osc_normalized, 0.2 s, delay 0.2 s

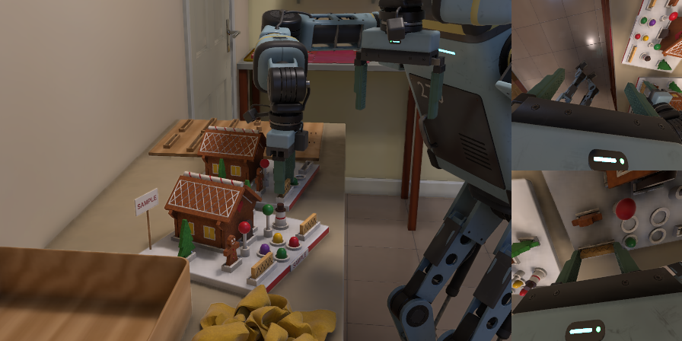R 488 -1 45, 1 -1 -100, -61 -79 0, 60. L 401 271 265, 0 0 -100, 64 -77 0, 110. Base. Camera 920 1105 501, -30 -89 -34, -95 32 -1

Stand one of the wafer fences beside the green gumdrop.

[0.000, 0.000, 0.000, 0.000, 0.000, 0.000, -0.21, 0.000, 0.000, 0.000, 0.000, 0.000, 0.000, -1.00, 0.000, 0.000, 0.000]
